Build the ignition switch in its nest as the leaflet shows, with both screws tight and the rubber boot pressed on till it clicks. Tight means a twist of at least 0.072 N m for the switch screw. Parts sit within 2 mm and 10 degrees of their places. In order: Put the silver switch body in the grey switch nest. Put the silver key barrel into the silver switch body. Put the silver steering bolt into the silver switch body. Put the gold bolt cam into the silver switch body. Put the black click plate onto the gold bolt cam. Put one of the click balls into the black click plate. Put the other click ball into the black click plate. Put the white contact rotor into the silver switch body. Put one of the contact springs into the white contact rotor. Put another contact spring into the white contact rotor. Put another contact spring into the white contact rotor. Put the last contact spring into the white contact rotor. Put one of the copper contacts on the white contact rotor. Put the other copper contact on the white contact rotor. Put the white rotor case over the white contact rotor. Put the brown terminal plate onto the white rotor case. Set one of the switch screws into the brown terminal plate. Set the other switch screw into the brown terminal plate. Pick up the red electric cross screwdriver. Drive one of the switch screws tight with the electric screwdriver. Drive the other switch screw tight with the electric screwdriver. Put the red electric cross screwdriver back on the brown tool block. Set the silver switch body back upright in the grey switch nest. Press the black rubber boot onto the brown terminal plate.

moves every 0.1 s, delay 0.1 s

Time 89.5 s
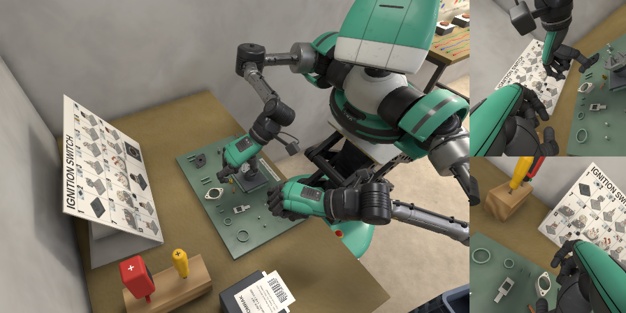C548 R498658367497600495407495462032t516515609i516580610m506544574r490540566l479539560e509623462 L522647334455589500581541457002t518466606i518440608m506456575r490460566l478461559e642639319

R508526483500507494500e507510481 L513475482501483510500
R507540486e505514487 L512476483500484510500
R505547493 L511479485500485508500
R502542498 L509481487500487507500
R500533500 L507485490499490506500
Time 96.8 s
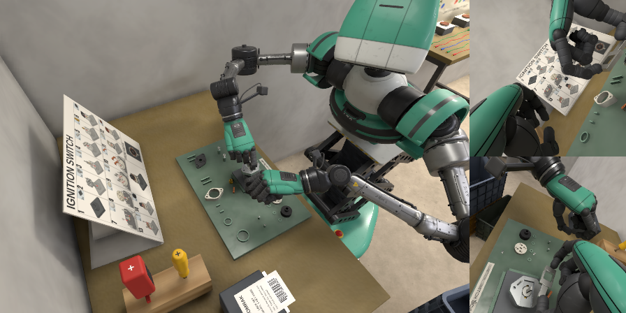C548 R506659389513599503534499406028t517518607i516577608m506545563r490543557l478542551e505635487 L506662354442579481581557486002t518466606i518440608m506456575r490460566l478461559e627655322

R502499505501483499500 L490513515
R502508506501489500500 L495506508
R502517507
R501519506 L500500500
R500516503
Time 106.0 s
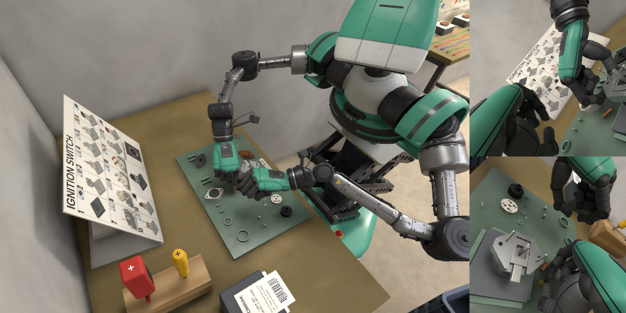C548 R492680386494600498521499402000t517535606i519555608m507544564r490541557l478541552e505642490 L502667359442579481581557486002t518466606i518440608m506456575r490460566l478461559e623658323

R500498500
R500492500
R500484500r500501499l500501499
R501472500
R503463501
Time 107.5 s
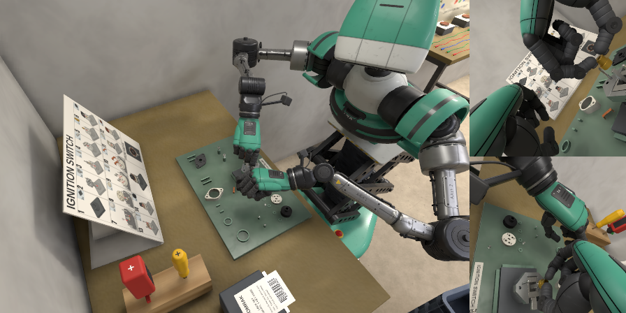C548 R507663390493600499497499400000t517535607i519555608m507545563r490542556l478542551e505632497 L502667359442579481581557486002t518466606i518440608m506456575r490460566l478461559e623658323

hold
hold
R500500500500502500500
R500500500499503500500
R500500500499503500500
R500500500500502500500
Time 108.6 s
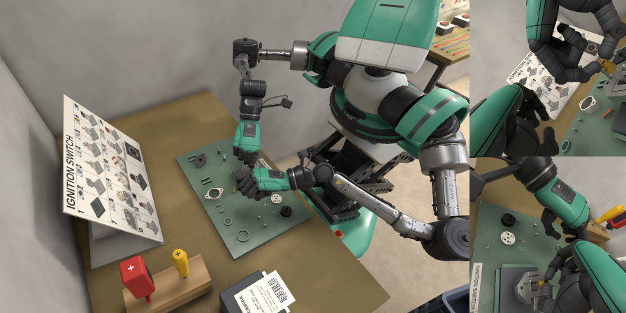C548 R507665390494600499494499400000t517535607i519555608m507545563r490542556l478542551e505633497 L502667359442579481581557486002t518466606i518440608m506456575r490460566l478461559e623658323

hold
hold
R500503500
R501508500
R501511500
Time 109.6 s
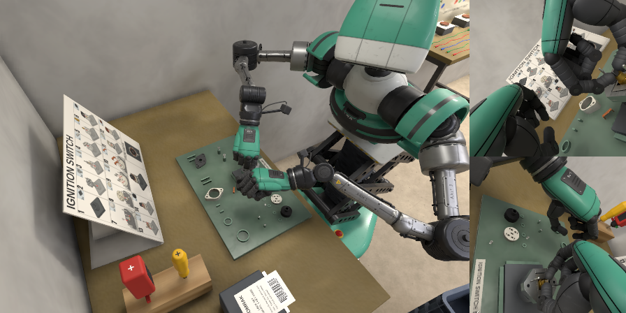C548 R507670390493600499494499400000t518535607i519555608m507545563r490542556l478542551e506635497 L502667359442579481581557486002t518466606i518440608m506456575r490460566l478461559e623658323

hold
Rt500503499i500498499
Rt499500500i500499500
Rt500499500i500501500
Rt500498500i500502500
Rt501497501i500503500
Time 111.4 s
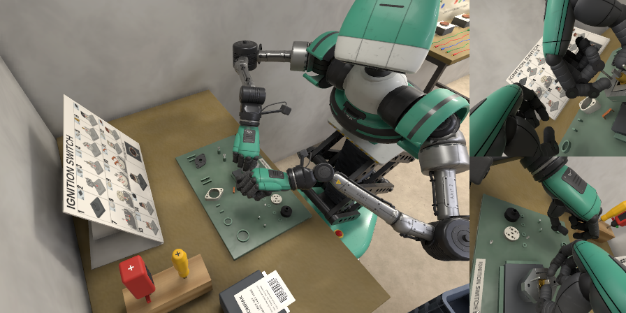C548 R507670390493600499494499400005t518532606i518562608m507544574r490540565l478539559e506635497 L502667359442579481581557486002t518466606i518440608m506456575r490460566l478461559e623658323

R499484501e499491500
R492475503e500487502
R485473506500499500500
R481481508501494500500
R481498509504487500500
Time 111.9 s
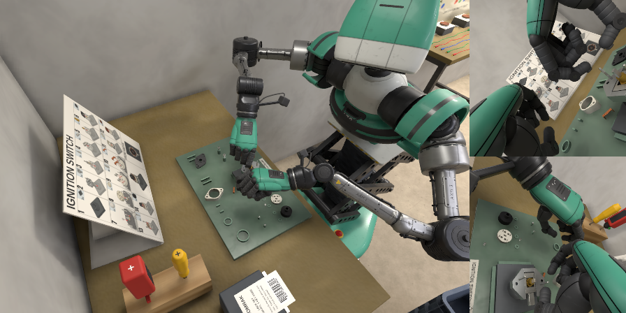C548 R504662391493600499494498400011t518529606i518565608m507544574r490540566l478539559e506631498 L502667359441579481581557486002t518466606i518440608m506456575r490460566l478461559e623658323

R477509509505483500500
R472514510505481500500
R469517513505481501500
R467519514505481502500
R466519514505481502500
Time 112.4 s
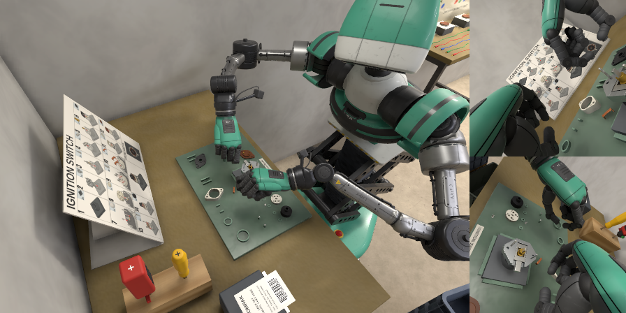C548 R490666397492600505525507403011t518529606i518565608m507544574r490540566l478539559e505635496 L502667359442579481581557486002t518466606i518440608m506456575r490460566l478461559e623658323

R465519514505481502500
R466519515505481502500
R466519515505482503500
R469517513504483504500
R474515511504486503500
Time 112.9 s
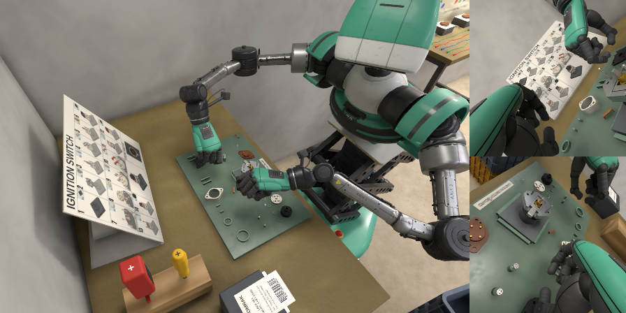C548 R472676405486598510554516417011t518529606i518565608m507544574r490540566l478539559e505637487 L502667359442579481581557486002t518466606i518440608m506456575r490460566l478461559e623658323

R483512508503491502500
R491510504501495501500
R497506501500498501500e499498499
hold
hold
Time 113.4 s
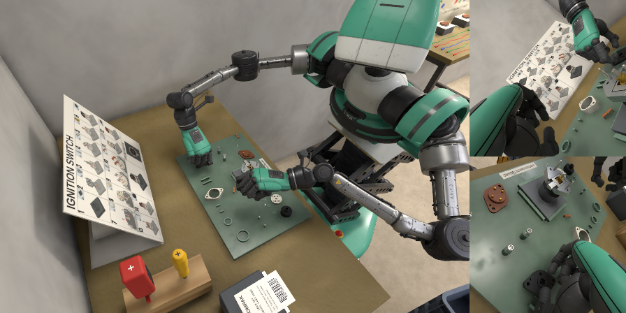C548 R465681408482598511563520425011t518529606i518565608m507544574r490540566l478539559e505638484 L502667359442579481581557486002t518466606i518440608m506456575r490460566l478461559e623658323

hold
R500499501
hold
hold
hold
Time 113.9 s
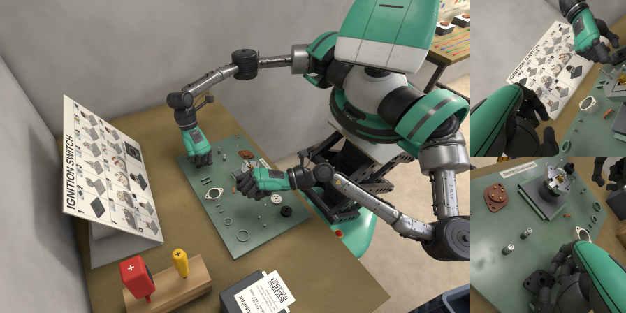C548 R465681408482598511563520425011t518529606i518565608m507544574r490540566l478539559e505637484 L502667359442579481581557486002t518466606i518440608m506456575r490460566l478461559e623658323

hold
R500503501
R500506501501500501500
R500507500
R500506499
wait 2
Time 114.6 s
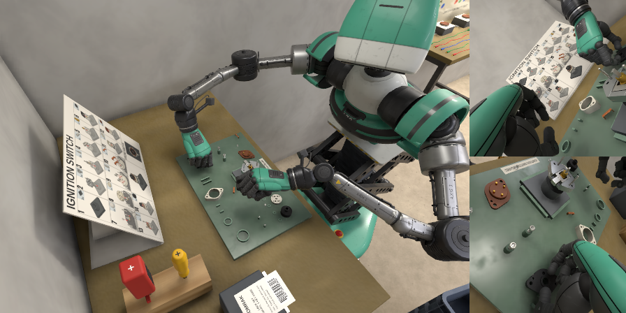C548 R465684408481598512562521425011t518529606i518565608m507544574r490540566l478539559e505638484 L502667359442579481581557486002t518466606i518440608m506456575r490460566l478461559e623658323

hold
hold
hold
R501500500
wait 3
Rt500505500i500495500
hold
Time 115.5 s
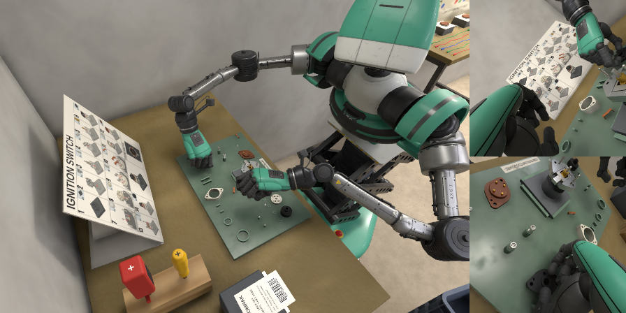C548 R465684408481598512562521425010t518529606i518565608m507544574r490540566l478539559e505638484 L502667359442579481581557486002t518466606i518440608m506456575r490460566l478461559e623658323

Ri500495500
Rt500502500i501495500
Rt500498499i500499499
Rt500501498i500497498m500500498r500500499l501500499
R500500500t501504497i501496497m500500497r500500497l501500497
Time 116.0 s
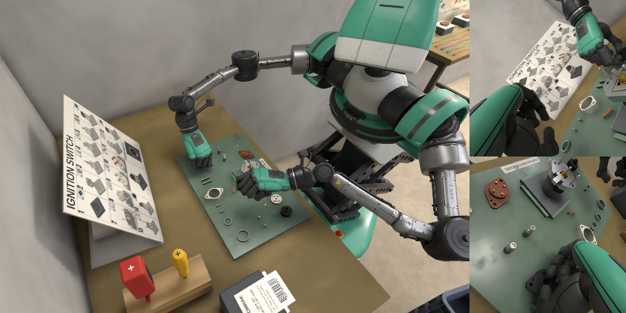C548 R465684407481598512562521425005t518532607i518560608m507544574r490540566l478539559e505638484 L502667359442579481581557486002t518466606i518440608m506456575r490460566l478461559e623658323

Rt501505498m500500497
Rt500506498i501494498m500500497r500500497l501500497
Ri501493497m500500497r500500497
R500498500m500500497l500500498
R500496500m500500497r500500497l500500498
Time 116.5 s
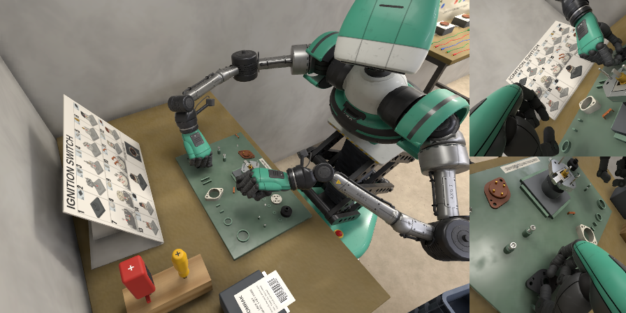C548 R465684407481598512562521425005t518532606i518560608m507544569r490540561l479539555e505638484 L502667359442579481581557486002t518466606i518440608m506456575r490460566l478461559e623658323

R500494500
R501492500m500500497r500501497l500501498
R501492500
Rm500500497
Rm500501498r500501499l500501499
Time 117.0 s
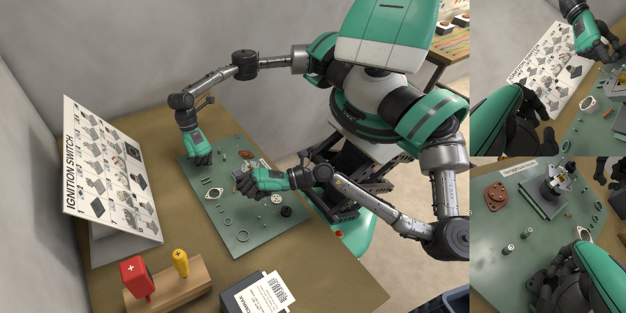C548 R465681407481598511562521425005t518532607i518560608m507544565r490541558l479540552e505637484 L502667359442579481581557486002t518466606i518440608m506456575r490460566l478461559e623658323

hold
hold
R502493499m500500499r499501499
R506487498499501500500
R511485495499505499500
R517488494498511498500
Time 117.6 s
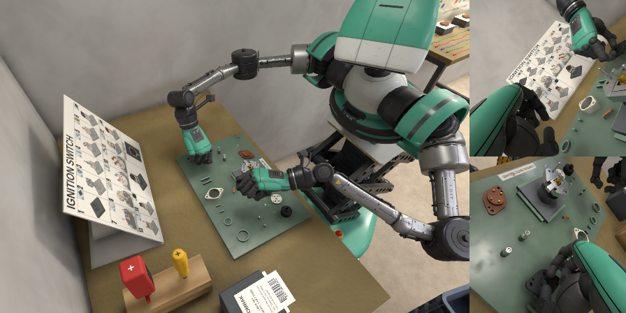C548 R467678407481598511562520424005t518532607i518560608m507545562r490542556l478541551e505636485 L502667359442579481581557486002t518466606i518440608m506456575r490460566l478461559e623658323

R524487490498515496500
R530485488497517496500
R534483486496518496500
R535483486496519497500e501494516
R535483486496519497500e501492513
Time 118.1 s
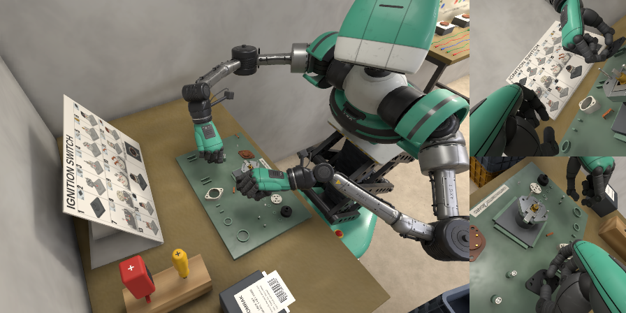C548 R479672402489599510542514410005t518532607i518560608m507545562r490542556l478541551e505636491 L502667359442579481581557486002t518466606i518440608m506456575r490460566l478461559e623658323

R534483487496518497500
R534484487496518497500
R534484486495519497500
R533484486495518497500
R531485488496517498500
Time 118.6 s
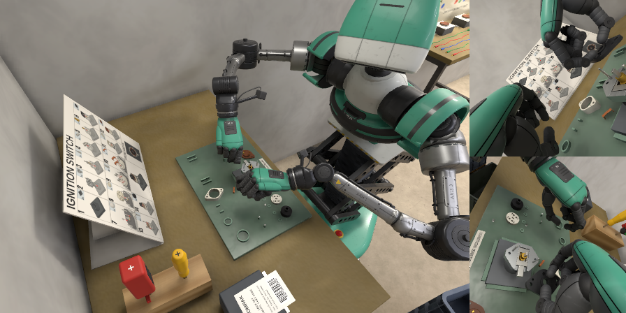C548 R498663394497600505509505400005t518532607i518560608m507545562r490542556l478541551e505632496 L502667359442579481581557486002t518466606i518440608m506456575r490460566l478461559e623658323

R524493492497512498500
R515502495498508499500
R506509498
R502511499
hold
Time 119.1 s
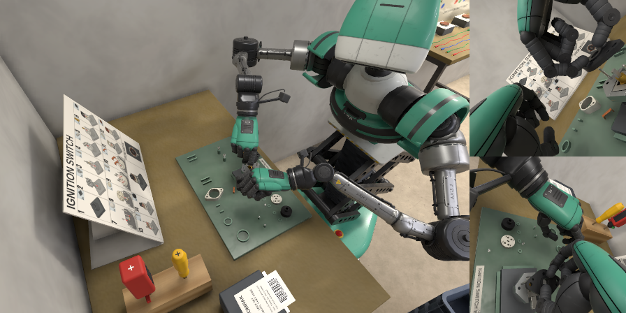C548 R507662390500600501493501400005t518532607i518560608m507545562r490542556l478541551e505632496 L502667359442579481581557486002t518466606i518440608m506456575r490460566l478461559e623658323

R501503500
Re500496502
hold
hold
hold
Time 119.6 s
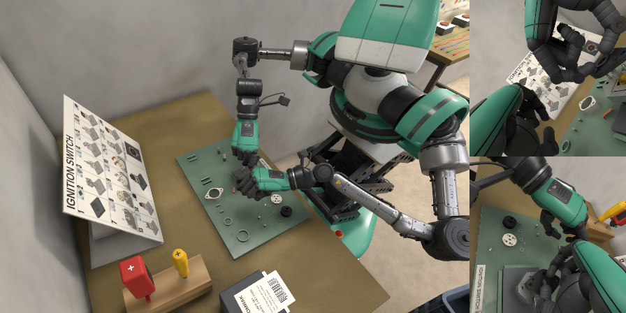C548 R507664390500600501493501400005t518532607i518560608m507545562r490542556l478541551e505631496 L502667359442579481581557486002t518466606i518440608m506456575r490460566l478461559e623658323

R500500500
R499501500
R499503500
R500503500
R501502500
R501502500
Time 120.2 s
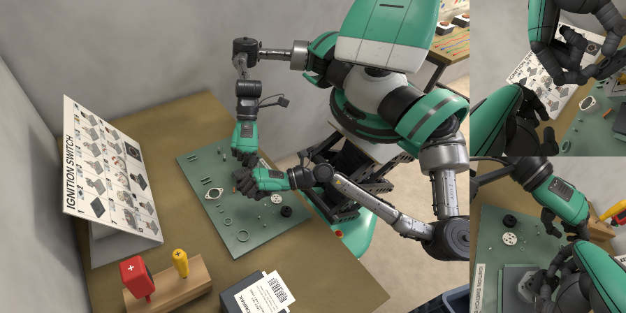C548 R507665390500600501493501400005t518532607i518560608m507545562r490542556l478541551e505632496 L502667359442579481581557486002t518466606i518440608m506456575r490460566l478461559e623658323

hold
hold
hold
R500503500
R500507500
R500510501
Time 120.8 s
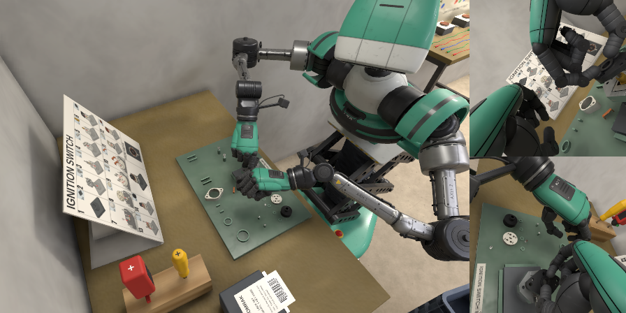C548 R507666390500600501493501400005t518532607i518560608m507545562r490542556l478541551e505632496 L502667359442579481581557486002t518466606i518440608m506456575r490460566l478461559e623658323

R500510501
R500508500
R500505500
hold
hold
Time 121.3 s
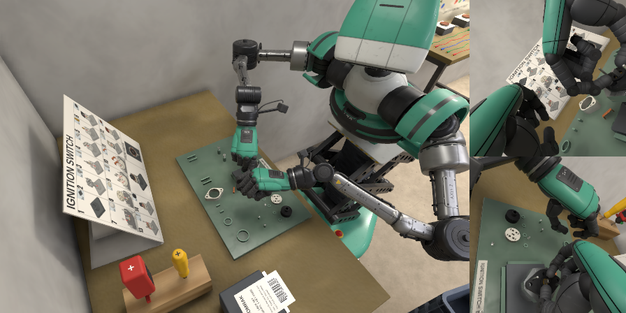C548 R507670390500600501493501400005t518532607i518560608m507545562r490542556l478541551e505634497 L502667359442579481581557486002t518466606i518440608m506456575r490460566l478461559e623658323

hold
Rt500503498i500497498
Rt501500500i500499500
Rt500499500i500501500
Rt500498500i500502500
Rt500497500i500503500
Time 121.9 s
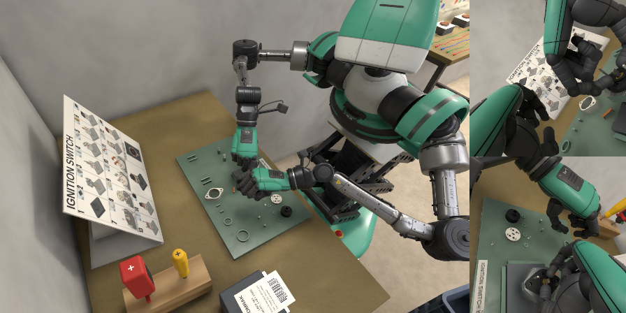C548 R507670390500600501493501400006t518532607i518560608m507545562r490542556l478541551e505634497 L502667359442579481581557486002t518466606i518440608m506456575r490460566l478461559e623658323

Rt500499500i500503500m500499505r500499504l500499502
R501500500m500499506l500498505
Rm500500506r500499507l500499504
Rm500500506
Rm500500506r500500504l501500502
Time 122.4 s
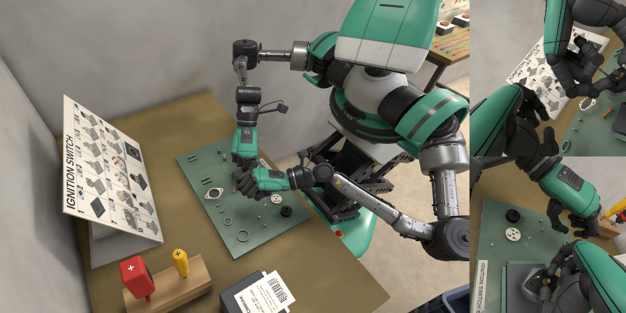C548 R507670390500600501493501400009t518530607i518564608m507544569r490540562l478540556e505634497 L502667359442579481581557486002t518466606i518440608m506456575r490460566l478461559e623658323

hold
Rr500500502l500500502
Rl500500502
R500498500t499503500i500497500l501499502
R499491501t500502499i500498499 L501501499501500498500
R497483501t500504498i500496498m500500498r500500498l501500499 L503503498502501495500
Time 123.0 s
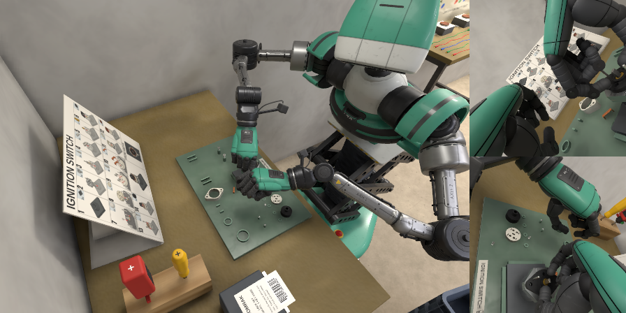C548 R507670390500600501493501400006t518532607i518562608m507544574r490540566l479539559e505634497 L502667359442579481581557486002t518466606i518440608m506456575r490460566l478461559e623658323

R491480504499501501500t500501500i500499500m499500500r501500500l500500501 L505505495503501491500
R485482507497502502500t500501500i500498500r500500499l500501500 L506507494503502488500
R485490509492505504500t500499501i500499501r500500501l500500501 L507509493504502485500
R487497509487509506500t500500499i500499500 L508511492505502483500
R486502510485510508500t500503499i500496499m500500499r500500499l500500499 L509511492505502482500
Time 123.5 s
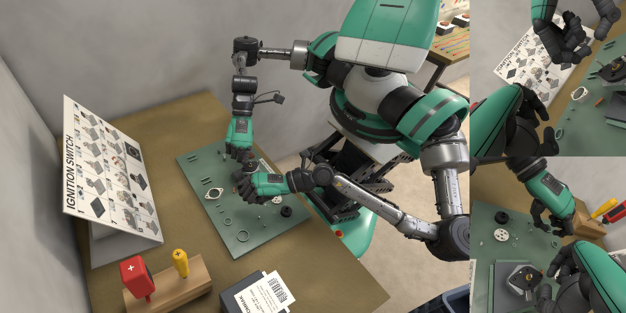C548 R501663393496600494488493401003t518533606i518560608m506544574r490540566l479539559e507633504 L505671357458590487590541486002t518466606i518440608m506456575r490460566l478461559e623653322

R483503511484510509500t500501500i500499500m500500501r500499500l501500500 L509511491505503482500
R480504511484510510500t500502500i500497499m500500499r500500499l500500499 L508511491504503481500
R478505512485510510500t500499501i500501501m500500501r500500501l500500501 L508511492504502482500
R477505512486510510500 L508511493504502483500
R478505513486510511500 L507510494503502486500
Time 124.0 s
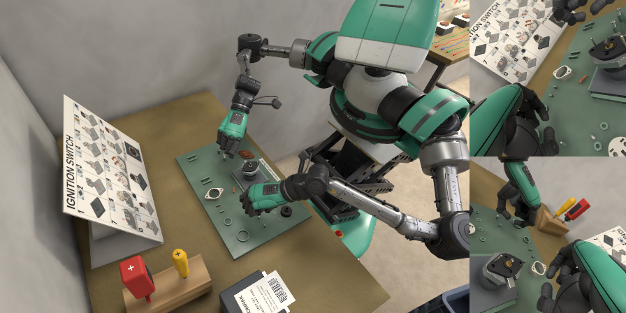C548 R492664397479594472476467409000t518535606i518558607m506543573r490540565l479539559e511637516 L510677353484599495598515484002t518466606i518440608m506456575r490460566l478461559e619649321

R480505511487510511500i500501500 L504509495502502490500
R482504510489509510500 L503508498501501494500e495497500
R486503507491507508500e507507510 L501506499
R490502505494505506500 L501502499
R495500503
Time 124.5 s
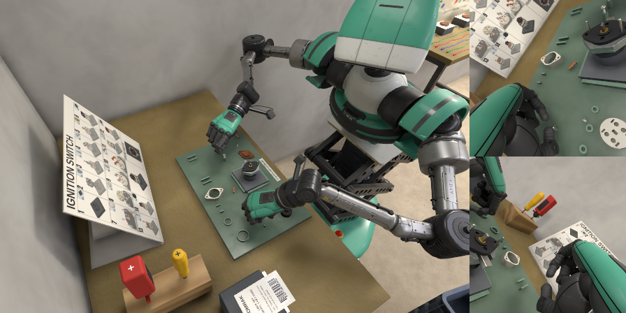C548 R481666402457580458470444423002t518534606i518560608m506543574r490540566l479539560e517643526 L513682352500600499598500482002t518466606i518440608m506456575r490460566l478461559e616648322

hold
hold
hold
L500502500
L500506500
L500508500
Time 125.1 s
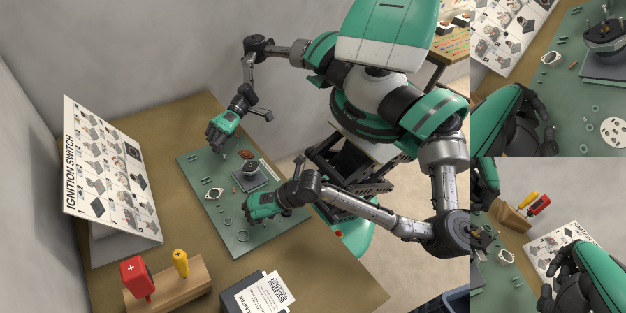C548 R480666402455579458470442424002t518534606i518560608m506543574r490540566l479539560e517643526 L513682352500600499598500482002t518466606i518440608m506456575r490460566l478461559e616648322

L500506500
L500503500
hold
hold
hold
Lt500496500i501505500
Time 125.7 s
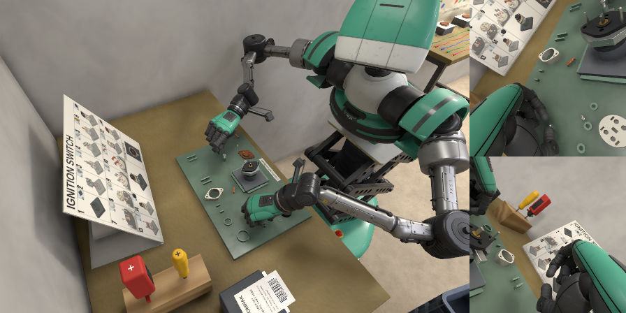C548 R480666402455579458470442424002t518534606i518560608m506543574r490540566l479539560e517643526 L513685351500600499598500482002t518466606i518440608m506456575r490460566l478461559e617649322

hold
Li500505500
Lt500498500i500505500
hold
Lt500497500
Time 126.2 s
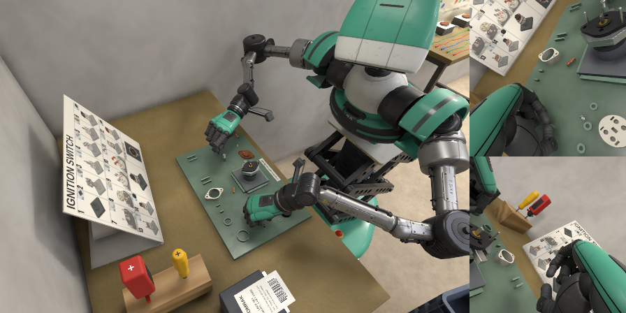C548 R480666402455579458470442424002t518534606i518560608m506543574r490540566l479539560e517643526 L513685352500600499598500482000t518462607i519447608m506457575r490460566l478461559e617649322

Lt500500499i500502499m500500499
Lt500498498i501503498m500500497r500500498l501499498
Lr500500497
Lt501496498i501504498m500500497r500500497l501500497
L500499500m500500497r500500497l500500498
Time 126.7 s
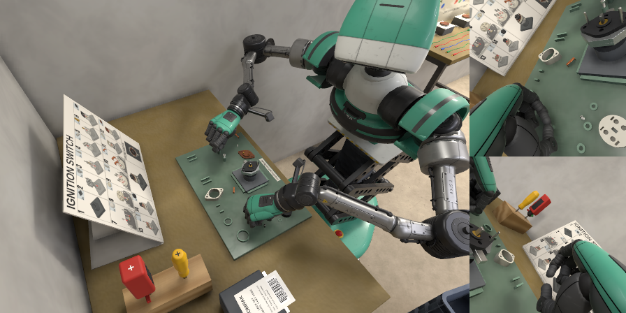C548 R480666402455579458470442424002t518534606i518560608m506543574r490540566l479539560e517643526 L513685352500600499598500482000t518462606i519447608m506456571r490460563l479461557e617649322

L500497500m500500497r500500497l500500498
L500494500m500500497l500499498
L500491501
L500492501m500500498r500499499l500499499
hold
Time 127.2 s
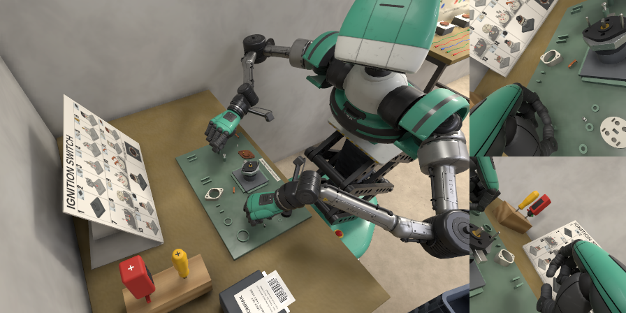C548 R480666402455579458470442424002t518534606i518560608m506543574r490540566l479539560e517643526 L513682352500600499598500482000t518462606i519448608m506456567r490460560l479460554e616649322

hold
Lr500499499
hold
L500499501
L500497506500497500500
L499494514500494500500
L498489524500491500500
